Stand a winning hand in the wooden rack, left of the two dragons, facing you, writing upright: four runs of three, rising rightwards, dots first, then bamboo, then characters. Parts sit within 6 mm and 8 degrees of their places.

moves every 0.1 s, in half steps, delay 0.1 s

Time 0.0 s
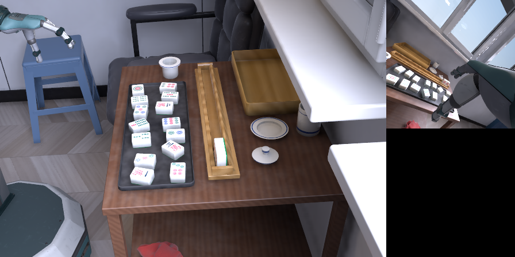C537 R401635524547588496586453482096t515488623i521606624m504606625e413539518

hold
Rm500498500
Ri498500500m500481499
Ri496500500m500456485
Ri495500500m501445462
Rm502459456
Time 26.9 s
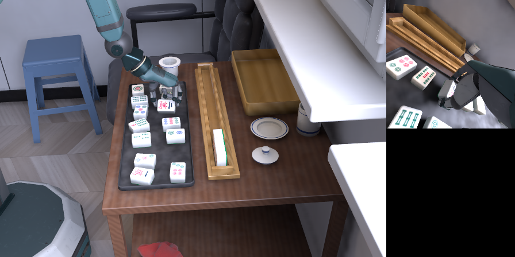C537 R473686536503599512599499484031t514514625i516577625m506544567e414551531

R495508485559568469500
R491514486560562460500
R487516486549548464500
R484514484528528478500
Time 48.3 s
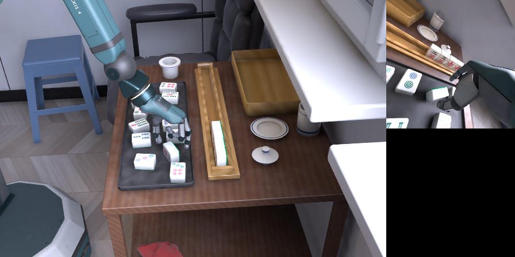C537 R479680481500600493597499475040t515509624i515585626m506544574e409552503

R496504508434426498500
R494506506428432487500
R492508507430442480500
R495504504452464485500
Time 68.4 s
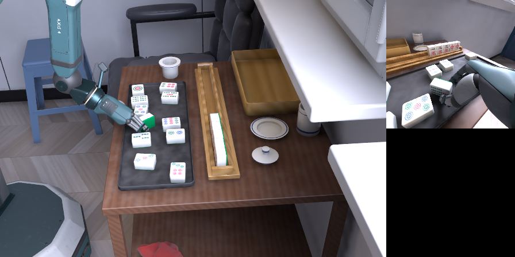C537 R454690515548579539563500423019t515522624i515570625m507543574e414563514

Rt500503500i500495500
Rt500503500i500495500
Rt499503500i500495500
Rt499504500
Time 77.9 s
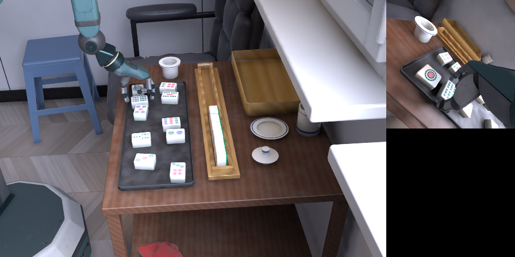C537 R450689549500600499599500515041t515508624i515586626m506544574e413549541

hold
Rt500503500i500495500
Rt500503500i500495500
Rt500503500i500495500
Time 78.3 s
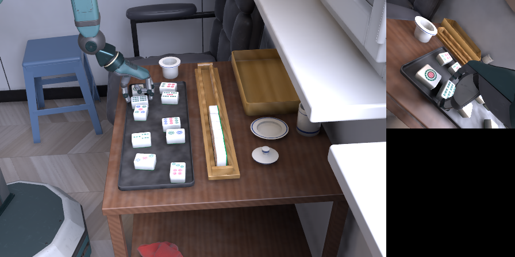C537 R450689549500600499599500515034t515513624i515580626m506544574e413549541

Rt500501500i500499500
Rt500505499i500495499m500500498
R504498499m500500497
R508492499t500506499i500494499m500500497
R519492500t500506500m500500497
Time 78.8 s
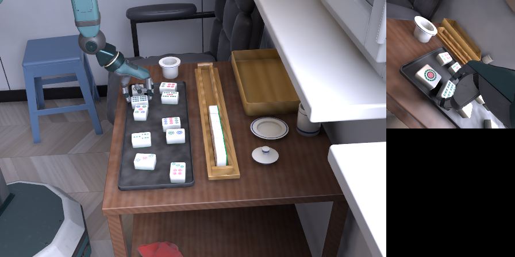C537 R451689549500600498599500515031t515514624i515577625m506544572e413549541

R530496502497496499500m500500497
R529502505486480496500m500500497
R513508506470454491500
R496508506456436483500m500500498
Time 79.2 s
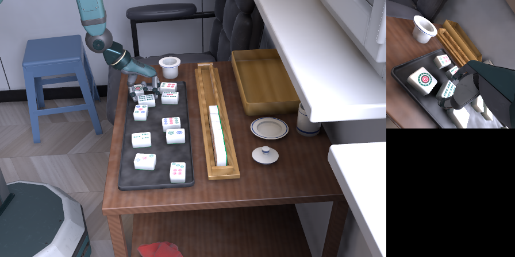C537 R456688550502600492597500524031t515514624i515577625m506544568e413549541

R487506506452432476500
R487506505451434468500
R486508503450438460500
R490500501473468476500
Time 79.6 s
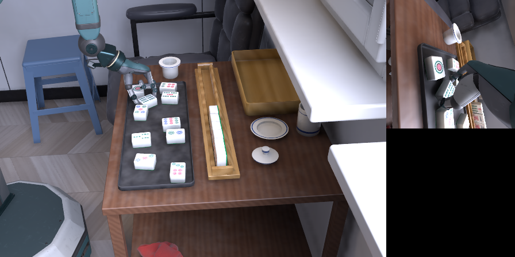C537 R455689550531589466575499566031t515514624i515577625m506544567e413552545

R502482499512516511500
R514472497543552534500
R517476494555570536500
R514484491557576529500
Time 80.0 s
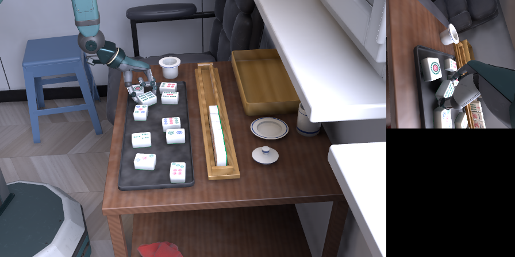C537 R455686550520594472584498555031t515514624i515577625m506544567e412550544

R511490490556578521500
R507492489557580512500
R504496486556580504500
R499500484557578493500
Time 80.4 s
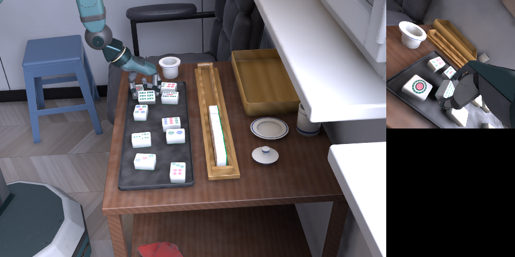C537 R457685549501600508600499500031t515514624i515577625m506544567e412546540

R496506482560574484500
R492512484563570474500
R489518487564564465500
R487520486552548467500
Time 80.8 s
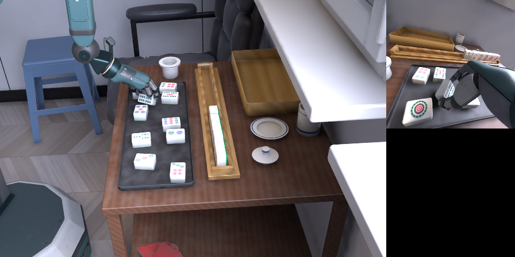C537 R457686548526586544587499450031t515514624i515577625m506544567e414552537

R483518482529526479500
R487512486510510492500
R495506493
R499502498
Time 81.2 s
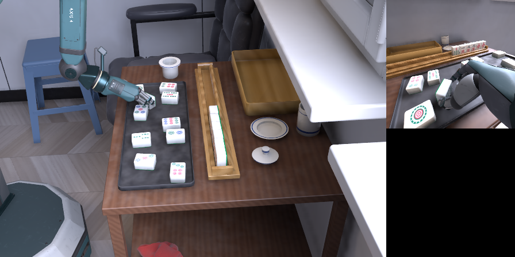C537 R455688545544572553577500436031t515514624i515577625m506544567e416564535

hold
R499502498500500500500
Rt500503500i501497500
R500500500t499500500i499500500
R500498500t500498500i500502500
Rt500496500i500504500
Rt500495500i500506500m500500502
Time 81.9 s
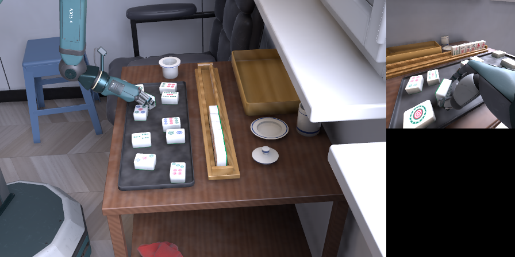C537 R454688545544572553577500436033t515513625i514578625m506544567e416565534

Rt500497500i500505500m500500504
R502486499497498503500m500500505
R503464501490492508500m500500505
R504454505478482516500
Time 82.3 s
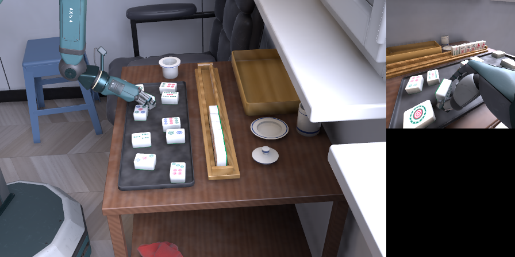C537 R455687545544573553577500436039t515509625i515584625m506544571e416563534

R505464509460466526500
R508480512449450530500m500500501
R507488514442438528500
R506494517441430520500
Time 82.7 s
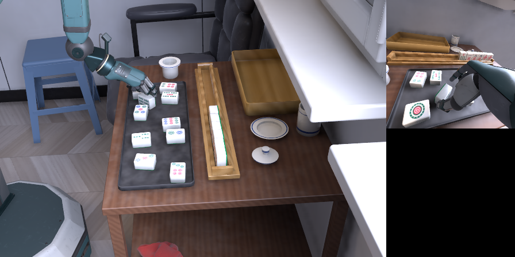C537 R455681546521590539589499455040t515509624i515584625m506544574e413548535

R502496518443424511500
R500498519444422504500
R498498520444420496500
R493500517445420487500
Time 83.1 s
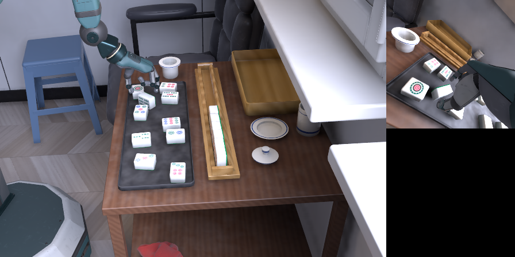C537 R455680548501600503600499507040t515509624i515584625m506544574e411541539

R489502517446422478500
R486504515447426470500
R486506513446430459500
R488506508458448464500
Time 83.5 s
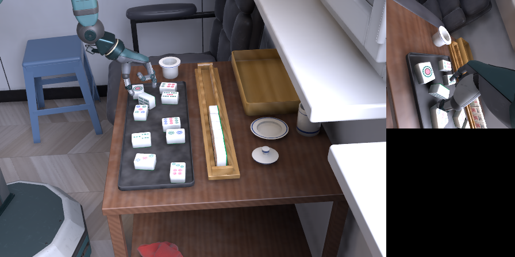C537 R454680550523592470581499559040t515509624i515584625m506544574e410543544

R493504505478474480500
hold
hold
R500516500t500505500i501494500
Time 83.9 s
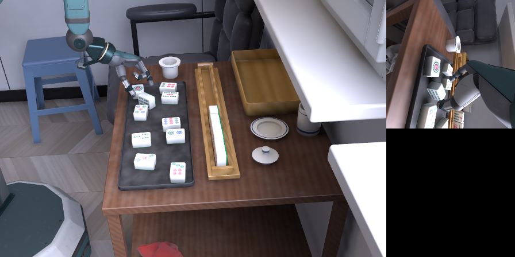C537 R453681551546580461564500577040t515509624i515584625m506544574e411548547

R500534500t500511500i501489500
R499544498501502502500t500511500i500493500
R499540498t500503500i500497500m500500499
R498526501t500501500i500497500m500500501
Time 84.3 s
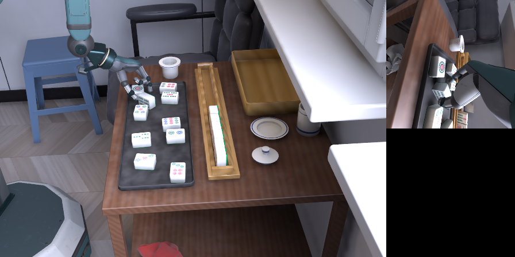C537 R453686551546580461565500576027t515517625i515576625m506544574e413554547

Ri500498500m500500501
Rt500504499i500495499m500500498
Rt500502500i500499500m500500499
Rt500504500i500497500
Rt500504500i500497500m500500501
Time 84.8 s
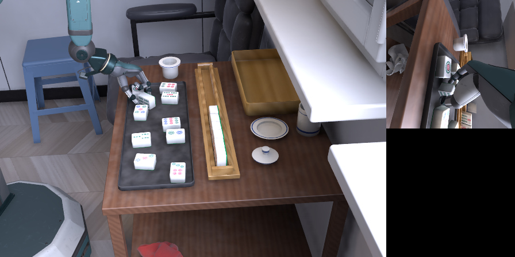C537 R453690551545580461565500576022t515520624i515572625m506543573e413557547

Rt500504500i500496500
Rt500504500i500497500
Rt500504500i500497500
Rt499504500i499497500
Rt499504500i499497500
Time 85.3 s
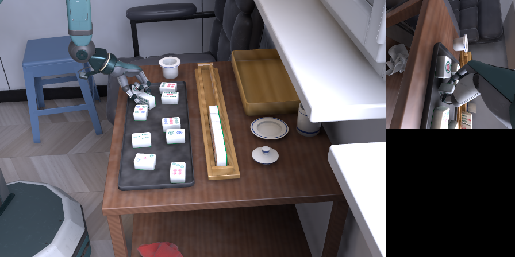C537 R453690551545580461565500576014t516526624i516568625m506543574e413557547

Rt500504500i500496500
Rt500501500i500499500
Rt501504499i501496499m500500499
R502498499505504502500m500500497
R506484500522526520500t501506499i501494499
R513470502542548536500t500506499m500500497
